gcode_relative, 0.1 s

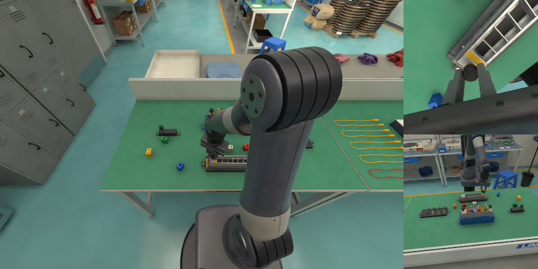R 384 101 90, 0 0 -100, -51 -86 0, 23. Base. Head 0 52. Camera 16 154 713, 62 0 -78, 0 -100 0

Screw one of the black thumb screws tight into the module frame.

G91 G1 X0.1 Y-0.7 Z-0.1 A0.0 B0.0 C-11.9 S15.4
